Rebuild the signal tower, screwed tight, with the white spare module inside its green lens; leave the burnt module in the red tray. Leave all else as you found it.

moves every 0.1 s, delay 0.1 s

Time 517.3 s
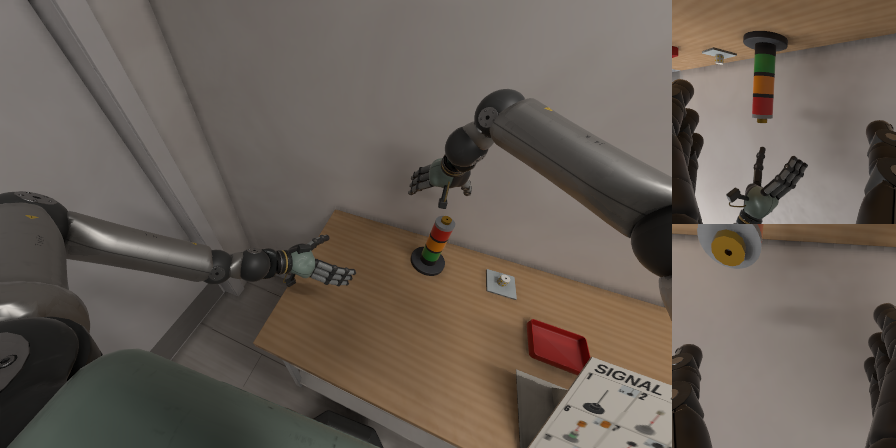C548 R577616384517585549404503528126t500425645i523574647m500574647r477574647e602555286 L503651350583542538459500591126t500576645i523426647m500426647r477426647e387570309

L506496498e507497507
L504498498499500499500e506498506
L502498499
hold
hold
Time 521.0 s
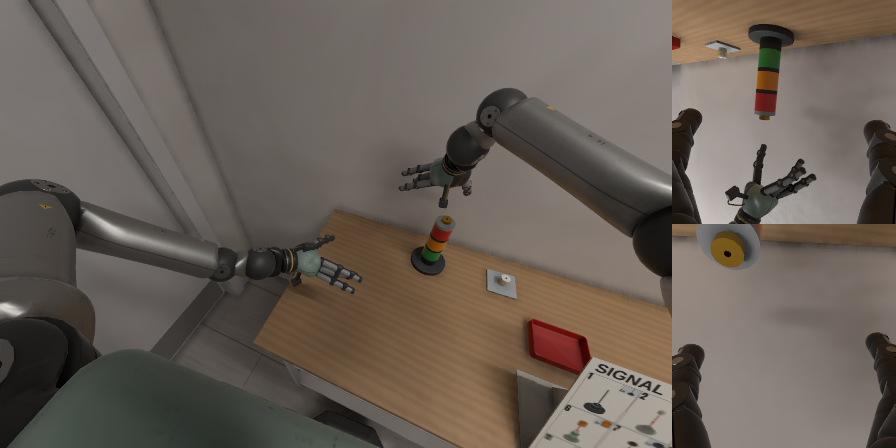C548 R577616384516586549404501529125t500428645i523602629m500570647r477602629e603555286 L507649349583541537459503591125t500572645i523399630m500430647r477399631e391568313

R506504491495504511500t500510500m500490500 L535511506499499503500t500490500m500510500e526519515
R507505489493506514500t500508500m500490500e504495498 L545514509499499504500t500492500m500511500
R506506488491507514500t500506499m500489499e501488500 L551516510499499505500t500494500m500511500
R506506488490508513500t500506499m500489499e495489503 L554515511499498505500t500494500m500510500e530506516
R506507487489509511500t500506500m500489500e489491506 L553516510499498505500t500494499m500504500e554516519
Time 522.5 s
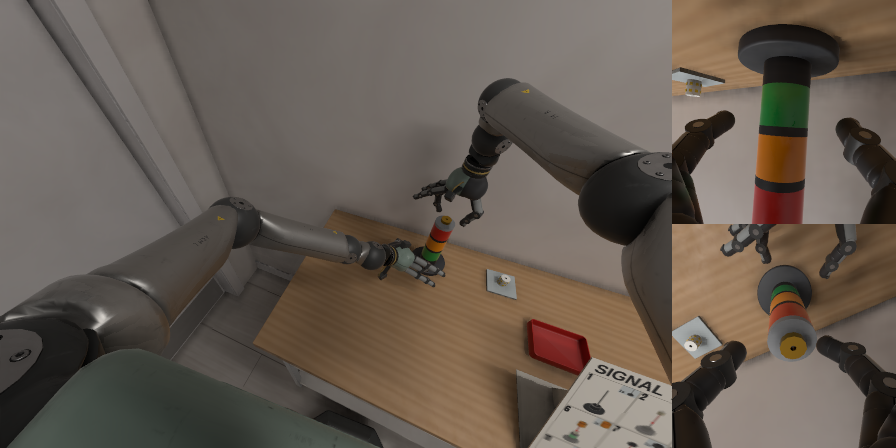C548 R583627368498600502430497571054t500461645i523602629m500533647r477602629e583546293 L570674366574555538454501589079t500550646i523400631m500453647r477400632e454590327

Rt500503500m500499500
R499500495500500500500t500502500i500501499m500506501r500501499
Rt500502500
Ri500502498r500502498
hold
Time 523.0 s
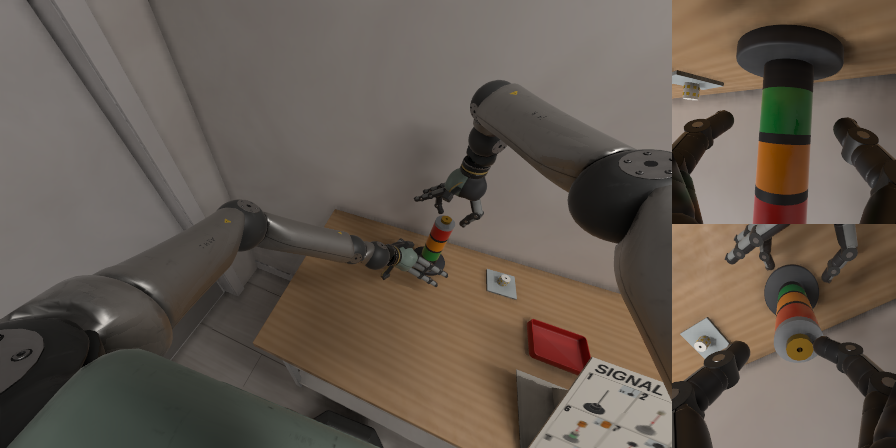C548 R583627367500600500432500573050t500464645i523601631m500531646r477601631e581546294 L572675366574556538454500589079t500549646i523400631m500453647r477398630e456591326

hold
R499501494 L499499500
R498501494 L498499500
hold
hold
L503501501i500498498m500501500
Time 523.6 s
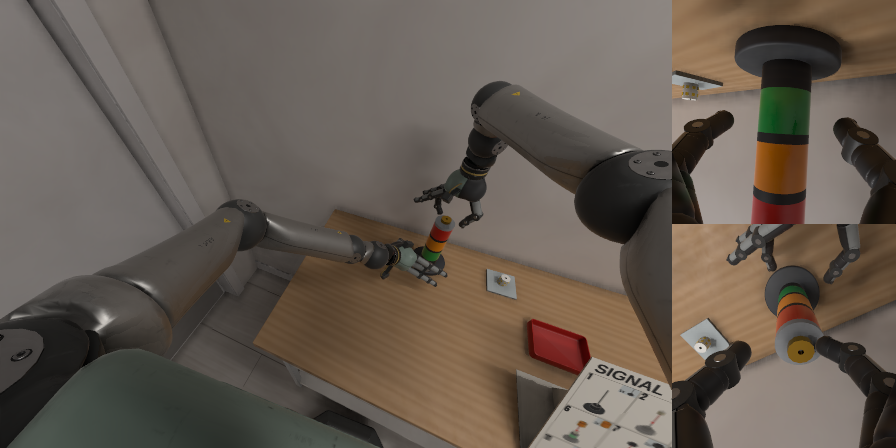C548 R583627367500600500432500573050t500465645i523601631m500533646r477601631e582546293 L572675367574556538454500589079t500549646i523400631m500453647r477398629e456590326

L507505504t500496500m500504500
L512510507
L517514509i500497497m500504500
L519516510
L519515510t500494499i500498498m500512499r500502501
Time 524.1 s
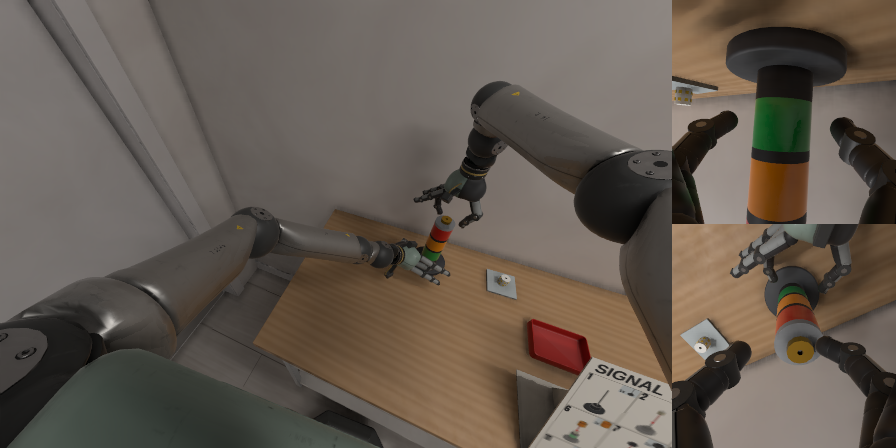C548 R583627367500600500432500573050t500465645i523601631m500533646r477601631e582546293 L577679370574556538455500589072t500546646i523401632m500456647r477398629e464594323

L515511507t500502500i500497497m500501500r500499500
L511507504t500499500m500499500
L505504502t500497500i500496496m500500501
L501501500t500492500m500506500
Lt500489500m500510500
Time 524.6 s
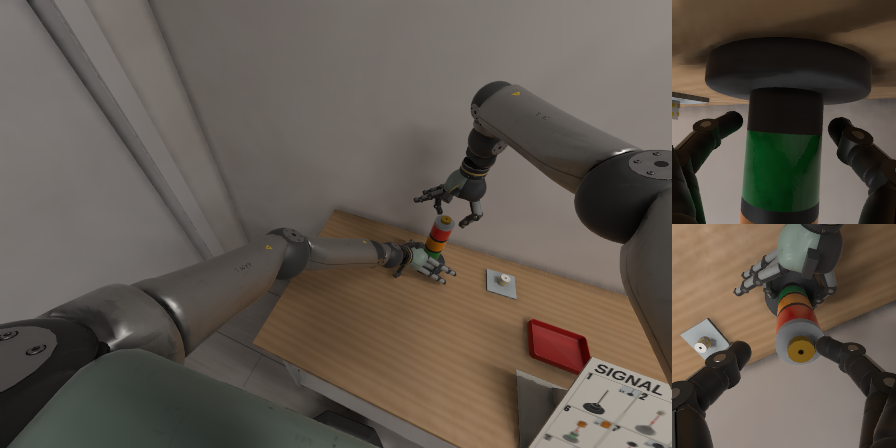C548 R583627367500600500432500573050t500465645i523601631m500533646r477601631e582546293 L585685374574556538455500589066t500544645i523402633m500460647r477397629e477599316

Lt500488500m500511500
L499498499t500488500m500500499
Lt500489497i500497497m500520495r500503502
L499498497t500477493i500499500m500539485r500505504
L499498495t500468487i500503502m500553474r500506505
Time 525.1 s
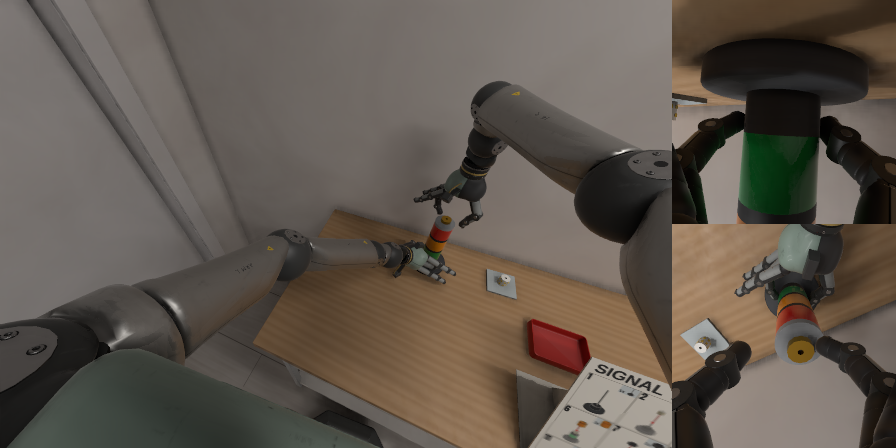C548 R583627367500600500432500573050t500465645i523601631m500533646r477601631e582546293 L585686374574556538454500589053t500535646i523402633m500464647r477398629e478600315

L496498492i500505504m500550476r500506505
L493498487t500465486i500506505m500550475r500506505
L492498483i500507505m500549476r500507505
L491498481500500500500i500505503r500507504
L492498482i500503502r500507504
